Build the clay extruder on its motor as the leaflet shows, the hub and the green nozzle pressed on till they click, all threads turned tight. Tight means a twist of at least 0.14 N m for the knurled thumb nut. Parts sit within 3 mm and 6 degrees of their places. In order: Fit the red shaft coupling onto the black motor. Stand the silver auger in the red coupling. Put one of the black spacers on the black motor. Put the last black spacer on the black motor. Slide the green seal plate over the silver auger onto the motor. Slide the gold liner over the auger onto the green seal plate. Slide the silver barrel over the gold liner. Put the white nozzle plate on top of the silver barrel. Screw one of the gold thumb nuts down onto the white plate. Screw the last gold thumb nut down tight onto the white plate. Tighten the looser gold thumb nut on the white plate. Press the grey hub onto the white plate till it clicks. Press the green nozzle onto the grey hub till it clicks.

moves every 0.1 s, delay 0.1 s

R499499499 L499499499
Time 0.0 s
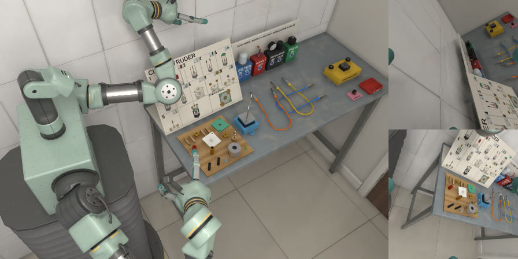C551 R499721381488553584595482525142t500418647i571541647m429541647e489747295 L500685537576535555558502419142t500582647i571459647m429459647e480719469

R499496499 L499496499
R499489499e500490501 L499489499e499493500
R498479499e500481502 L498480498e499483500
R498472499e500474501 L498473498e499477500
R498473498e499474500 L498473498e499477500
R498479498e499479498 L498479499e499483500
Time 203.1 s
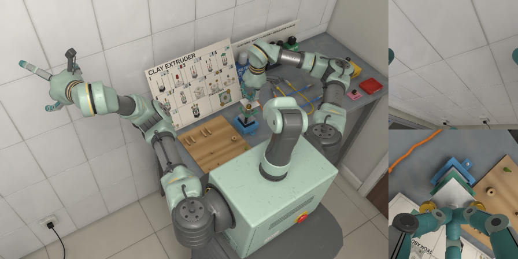C551 R563763503499600501428500430000t500492646i505503644m493504644e630712482 L402674433431535563568502573142t500582647i571459647m429459647e473708426

R503515498
hold
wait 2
R502509498
R501504498
R501500498
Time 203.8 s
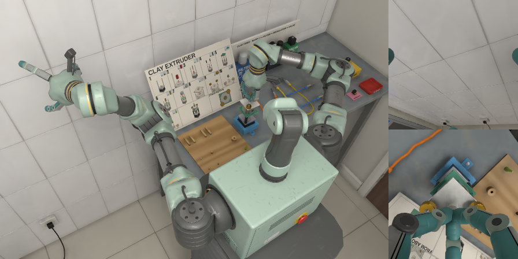C551 R563763503499600501428500430000t500492645i505503644m493504644e630712482 L402674432431535563568502573142t500582647i571459647m429459647e473708426

R500498498t500502499m503498499
R500498498t500501499i499499499m501499499
Rt500499500i500500499m499500499
Rt500497500i502501500m498501500
Rt500496500i503502500m497502500
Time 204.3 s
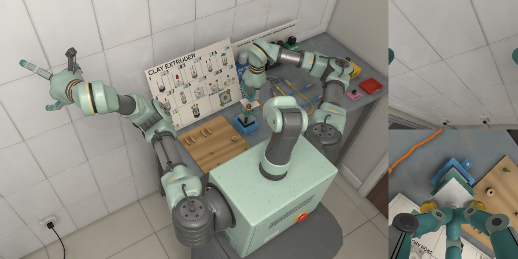C551 R563763503500600500428500430000t500491645i506503644m493504644e630712482 L402674433431535563568502573142t500582647i571459647m429459647e473708426

Rt500495500i504502500m496502500
Rt500494500i506504501m493504501
Rt500495501i506504502m494503502
Rt500496501i505503502
Ri504502502
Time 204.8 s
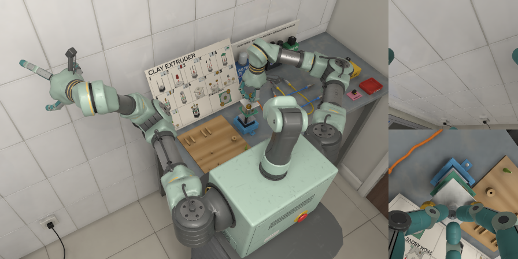C551 R563763503500600500428500430014t500484646i512507645m486508645e630712482 L402674433431535563568502573142t500582647i571459647m429459647e473708426

Rm499501501
R500503498
R500507498t500504500i497498500m502499501
Rt500505500i496497500m504498500
Rt500505500i496497500m504497500
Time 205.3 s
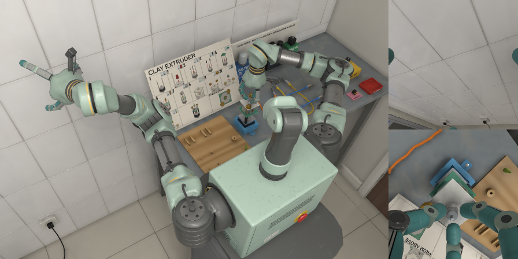C551 R563765503500600500428500430017t500484647i514508647m485509647e630713482 L402674433431535563568502573142t500582647i571459647m429459647e473708426

Rt500502499i497498498m504498498
Rt500506497i493496496m508495496
Rt500507496i492496495m510494494
Rt500508496i491495495m511493494
Rt500508496i491495495m511493493
hold
hold
R500497498m511493494
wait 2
R499497498t500509496i491495495m512492493
Rt500510495i489494494m514491492
Rt500512494i488493493m515490491
Rt500513493i487493492m516490490
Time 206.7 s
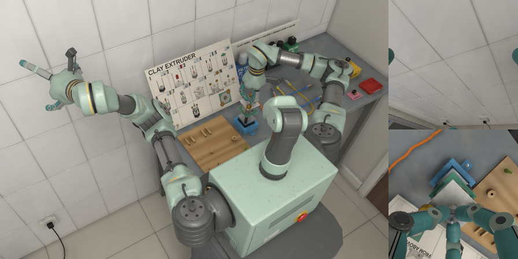C551 R563765503500600500428500430009t500487646i510505645m488507646e630713482 L403674433431535563568502573142t500582647i571459647m429459647e473708426

hold
Rt500509495i490495494m512492493
R500497498500499500500t500503499i497498498m504497498
Rt500499500i501500500m499500500
Rt500498500i502501500m498501500
R500495499t500497500i503502500m498502500
R500487499500501500500
R499479496t500499500m500500499
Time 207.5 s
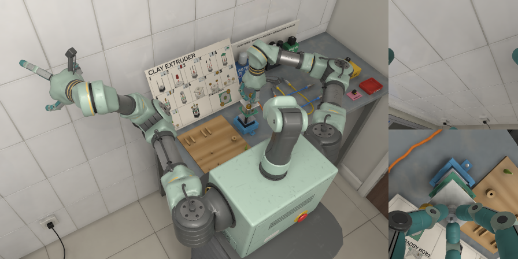C551 R563765503500600499429500430014t500484646i512506645m486508646e630713482 L402674433431535563568502573142t500582647i571459647m429459647e473708426

R498476483i502501501m499500500
R496480468i502501501
R494497454501501500500t500499500i502502501
R493514448
R493530446500502500500
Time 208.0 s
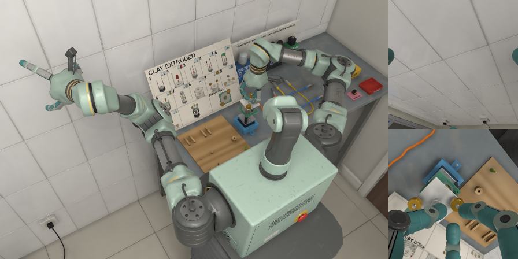C551 R562758494500600500428500430018t500483646i515508646m485509646e631710482 L402674433431535563568502573142t500582647i571459647m429459647e473708426

R493537449
R494543455500502500500
R495547462500502500500
R496551472
R497550481
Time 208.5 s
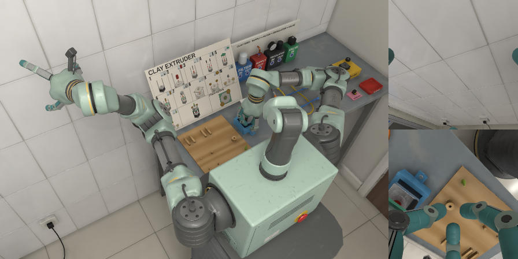C551 R560777472500600501426501433019t500482646i515509646m485509646e629725480 L402674433431535563568502573142t500582647i571459647m429459647e473708426

R499542489
R500529495
R500515498
hold
hold
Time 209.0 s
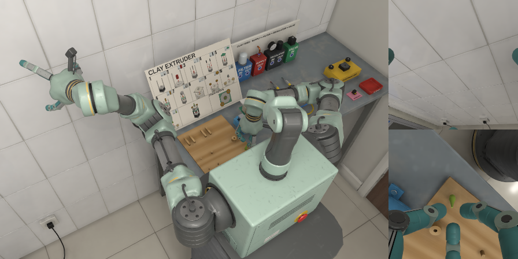C551 R560792469500600500426500433019t500482646i515509646m485509646e629732478 L402674433431535563568502573142t500582647i571459647m429459647e473708426

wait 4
R500499500
hold
hold
hold
R500506499
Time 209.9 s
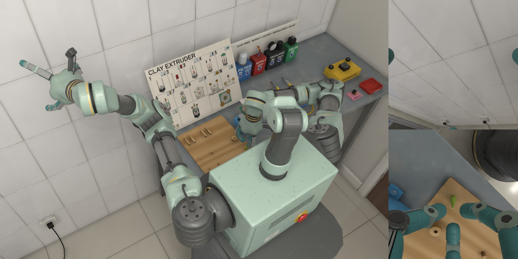C551 R560792469500600500426500433019t500482646i515509646m485509646e629732478 L402674433431535563568502573142t500582647i571459647m429459647e473708426

R500513499
R500521499
R500522498t500503500i497498500m503498500
R500519498t500504500i496498500m504498500
R500513498t500504500i496498500m504498500
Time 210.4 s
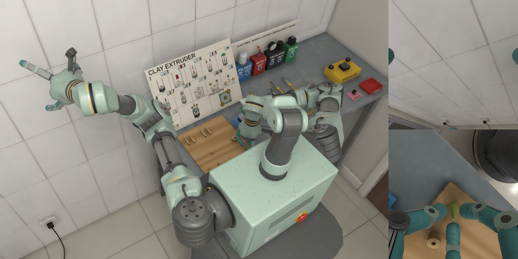C551 R560800469500600500426500433015t500484646i513508646m487508647e629736476 L402674433431535563568502573142t500582647i571459647m429459647e473708426

Rt500501500i499499500m502499500
Rt500504498i494497497m506497497
Rt500501500i498499499m502499499
Rt500504498i494497497m505497497
R500499499t500499500i501500500m499500500
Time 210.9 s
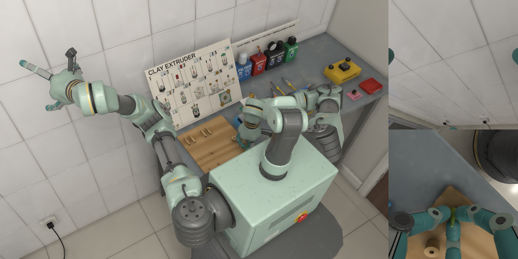C551 R560802469500600500426500433006t500488646i509506645m491505645e629737476 L402674433431535563568502573142t500582647i571459647m429459647e473708426

Rt500503499i496497498m505497498
Rt500507497i491495495m509495495
Rt500509496i489494494m511494494
hold
Rt500507496
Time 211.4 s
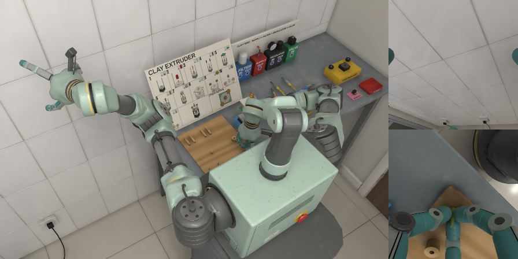C551 R560802469500600500426500433003t500489645i508505644m492504645e630737476 L402674433431535563568502573142t500582647i571459647m429459647e473708426

R499498499
R499496499
R499492499
R500486499
R501474505e500483507
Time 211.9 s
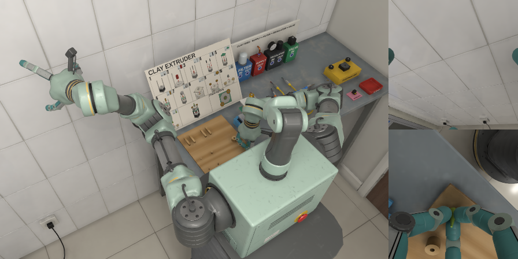C551 R560801469500600500426500433003t500489645i508505644m492504645e629737476 L402674433431535563568502573142t500582647i571459647m429459647e473708426

R502461512500499500500
R502449521
R503443525
R503440528500499500500
R504440529
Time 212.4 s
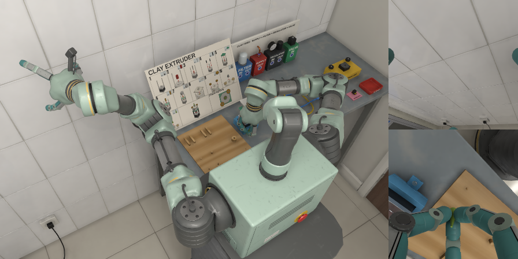C551 R561780478500600500427500432003t500489645i508505644m492504645e631723480 L402674433431535563568502573142t500582647i571459647m429459647e473708426

R504440530
R504440530500499499500
R504440530
R503442531500499500500
R503450534500499500500
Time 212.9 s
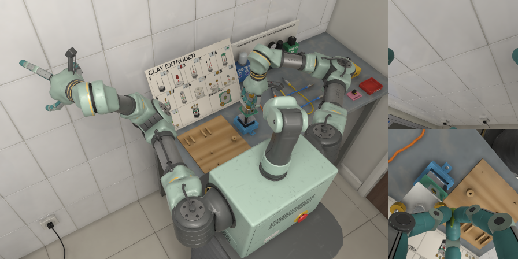C551 R562756491500600500428500431003t500489645i508505644m492504645e631711482 L402674433431535563568502573142t500582647i571459647m429459647e473708426

R504463535
R503495526
R502525514
R501538504
R500530500
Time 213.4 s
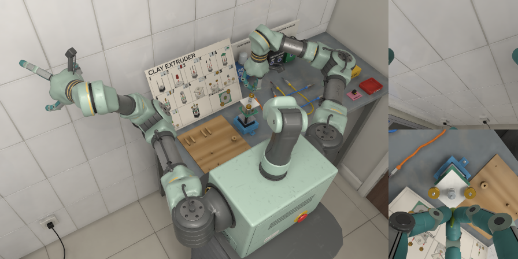C551 R563751503500600500428500430003t500489645i508505644m492504645e629704483 L402674433431535563568502573142t500582647i571459647m429459647e473708426

R500515498
hold
hold
hold
hold
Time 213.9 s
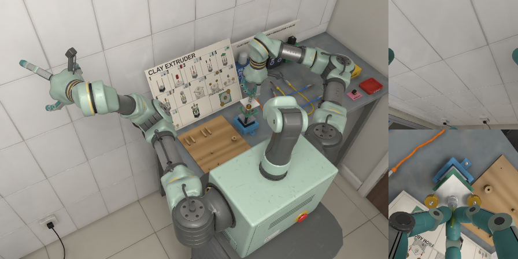C551 R563757503500600500428500431003t500489645i508505644m492504645e630709483 L402674433431535563568502573142t500582647i571459647m429459647e473708426

R499499499
R498501499501499497500
R497503498502499494500
R497504498502499493500
R498504498502500496500
R499503498
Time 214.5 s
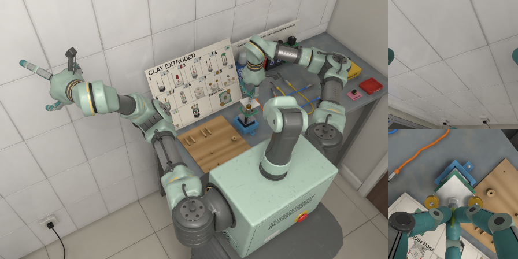C551 R562759503507600502429506430003t500489645i508505644m492504645e626708484 L402674433431535563568502573142t500582647i571459647m429459647e473708426

R500502498
R500501498
hold
hold
hold
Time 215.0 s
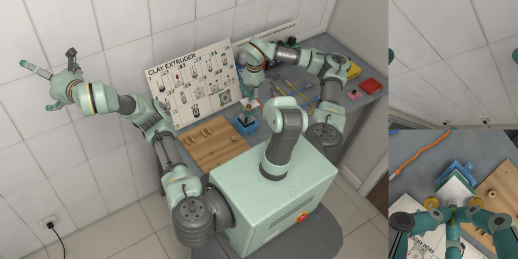C551 R562760503506600503429507430003t500489645i508505644m492504645e626708484 L403674433431535563568502573142t500582647i571459647m429459647e473708426

R500503498
R501506498
R501508498
R501510498
R502512498
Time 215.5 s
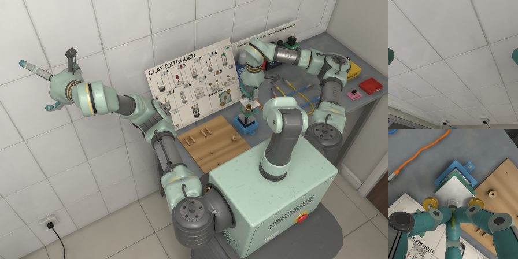C551 R562761503506600503429507430003t500489645i508505644m492504644e627709484 L402674433431535563568502573142t500582647i571459647m429459647e473708426

R502513498
R502513499
R502514499
hold
hold
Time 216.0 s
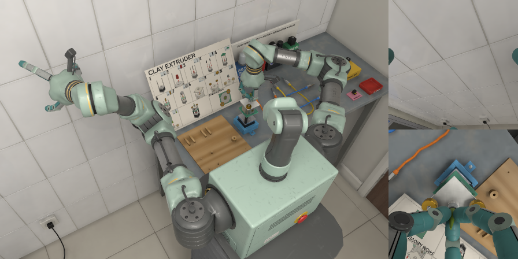C551 R562762503506600504429507430003t500488644i508504644m493504643e627710484 L402674433431535563568502573142t500582647i571459647m429459647e473708426

hold
R502506498
R501502498
R500499499
R500497499
R500496498
R500496498
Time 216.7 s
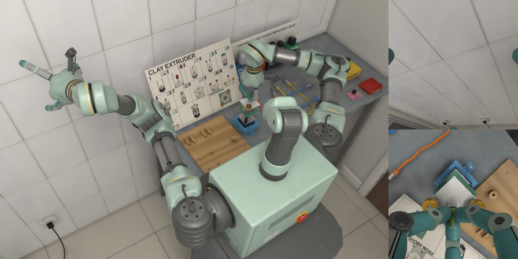C551 R562762503506600503429507430003t500489645i508504644m492504644e626710484 L402674433431535563568502573142t500582647i571459647m429459647e473708426

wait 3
Rt500504498i495497497m505497497
R500497498500499500500t500500499i499500500m501500500
R500496498t500499500i501501500m499501500
R499495498500500500500t500498500i502501500m498501500
R499488498
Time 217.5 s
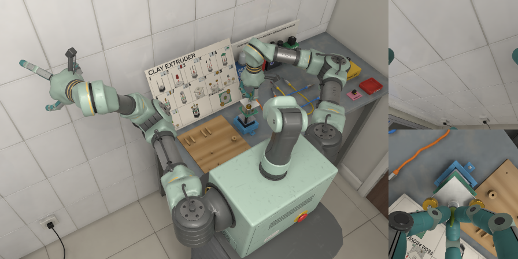C551 R563761503506600503429506429006t500487645i509505645m491505645e627709484 L402674433431535563568502573142t500582647i571459647m429459647e473708426

R498478498
R498464498t500499501i503502501m497502501
R499454497t500495501i506504501m494504501
R508449496504500500500t500486501i514508501m487508501
R520451495508500500500t500485501i514508501m486508501
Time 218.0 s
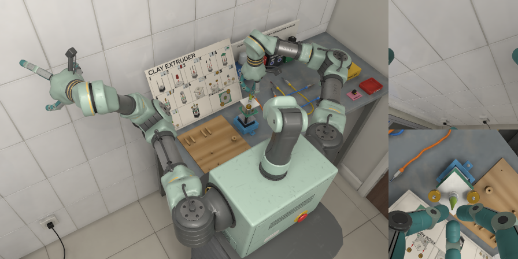C551 R562750503506600503429506430013t500485646i512507645m487507646e626703484 L402674433431535563568502573142t500582647i571459647m429459647e473708426

R536464494512501500500
R548479494514500500500
R553494494514500500500
R550502496513500500500
R537506498509500499500
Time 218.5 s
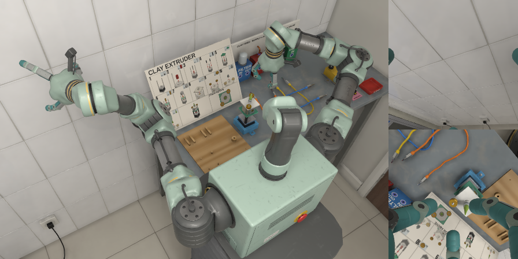C551 R578737502505598520429517432044t500470647i526515646m474515647e641696477 L403674433431535563568502573142t500582647i571459647m429459647e473708426

R524508500506500499500
R511506500
hold
hold
hold
